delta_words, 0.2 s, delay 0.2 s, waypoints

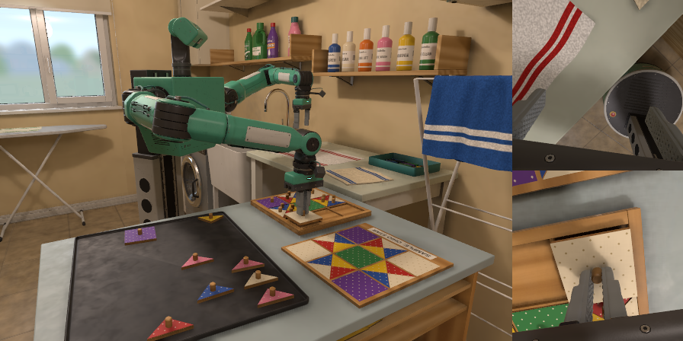R 138 390 970, -1 100 0, -87 -1 -48, 11. L 213 218 1612, 0 100 0, -50 0 -87, 110. Base. Camera 439, 0 26 96, 100 1 0

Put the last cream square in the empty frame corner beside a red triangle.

R down 6 near 1 tipaway 0 close 11 L right 0 tipaway 0 B500500500
